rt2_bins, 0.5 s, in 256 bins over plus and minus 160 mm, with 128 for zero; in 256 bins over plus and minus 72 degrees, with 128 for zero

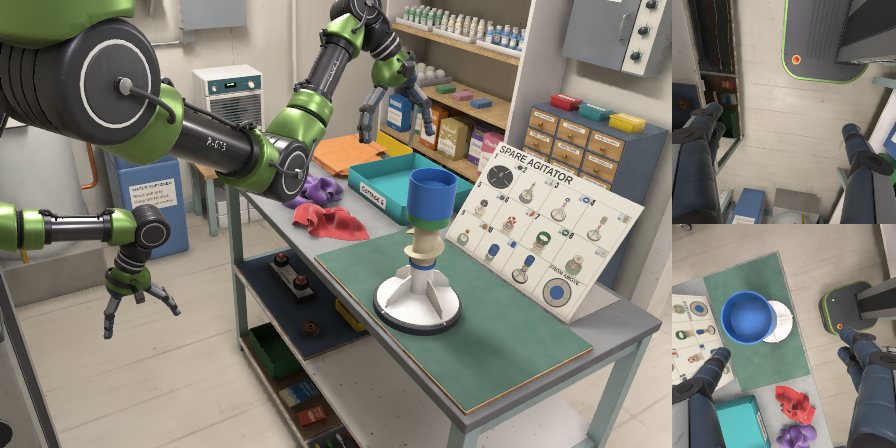R 649 1 1280, -5 -30 -95, -98 19 -1, 120, tips 0 -69 145, 12 68 146, -12 68 147. L 152 221 844, 10 0 -99, -99 0 -10, 126, tips 0 75 145, 12 -74 147, -12 -74 147. Base. Camera 33 -792 1645, 45 74 -50, 86 -50 3

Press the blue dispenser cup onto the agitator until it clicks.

0 119 137 134 128 128 128 12 128 128 128 128 128 128 128 128 128 128 128 128 128 128 128 0 128 128 128 128 128 128 128 128 128 128 128 128
